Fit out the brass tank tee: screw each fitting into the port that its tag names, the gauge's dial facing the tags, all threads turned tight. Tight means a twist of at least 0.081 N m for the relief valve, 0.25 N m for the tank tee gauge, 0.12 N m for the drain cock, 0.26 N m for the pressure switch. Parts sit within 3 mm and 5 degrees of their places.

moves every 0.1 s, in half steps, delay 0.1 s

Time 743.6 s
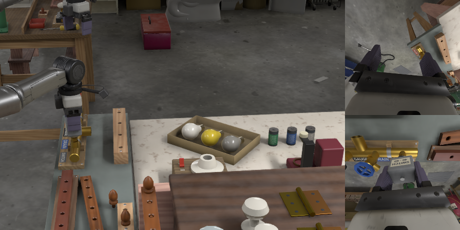C525 R421698646500600501507501400052e369655583 L410661767500600497574498433094e375631841

R501500502498616501500
R501500502498616501500
R500500500498616501500
R500500500498616501500
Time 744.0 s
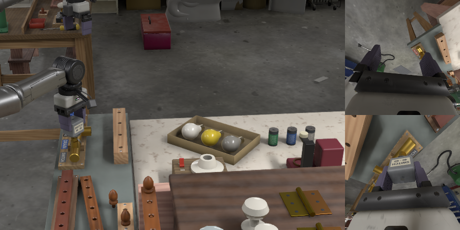C525 R421698646500600501428500430052e369656583 L410661767500600497574498433094e375631841

R500500500498610501500e503498501
R500500500498598501524
R500500500500564500500
R500500500500526500500
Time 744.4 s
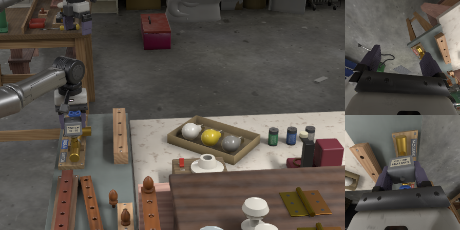C525 R421698646500600500400500491053e369656583 L410661767500600497574498433094e375631841

R500500500498506501500
R500500500
hold
hold
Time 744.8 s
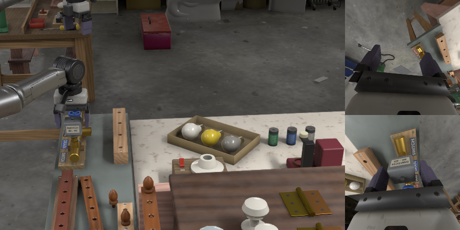C525 R421698646500600500400500494076e369656583 L410661767500600497574498433094e375631841

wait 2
R500500500500456500500
R500500500500412500500
R500500500501392502500
R500500500501386502500e499494498
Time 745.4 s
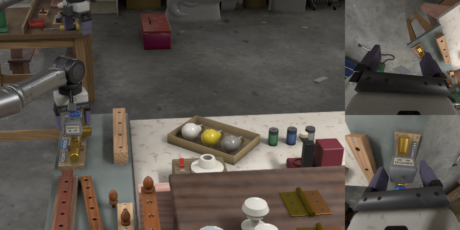C525 R421698646500600500417500444076e369656583 L410661767500600497574498433094e375631841

R500500500500384500500
R500500500500384500500
R500500500500384500500
R500500500500384500500
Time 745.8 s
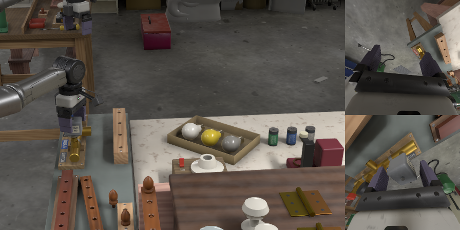C525 R421698646500600500489500401076e369656583 L410661767500600497574498433094e375631841

R500500500500384500500e499492498
R500500500500384500500
R500498500500384500500
R500500500500386500500
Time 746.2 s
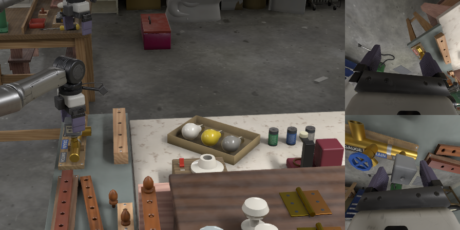C525 R421698646500600500561500421076e369655583 L410661767500600497574498433094e375631841

R500500500500384500500
R500500500500384500500
R500500500500384500500
R500500500500384500500e500494500
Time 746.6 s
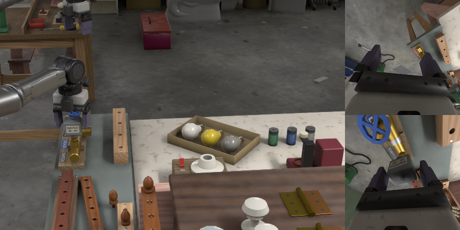C525 R421698646500600500600500506076e369655583 L410661767500600497574498433094e375631841

R500500500500384500500
R500500500500384500500
R500502500498384501500
R500500500498386501500
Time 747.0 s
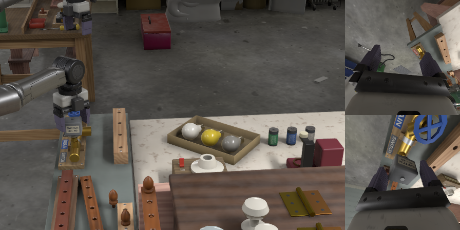C525 R421698646500600500559500581076e369654583 L410661767500600497574498433094e375631841

R500500500501390502500e503490501
R500500500501400502460
R502498499500436500460
R500500500500474500460
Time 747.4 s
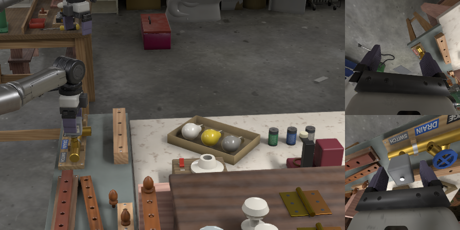C525 R421698646500600500495500600076e369653583 L410661767500600497574498433094e375631841

R500500500500494500500
R500500500500500500464
hold
hold
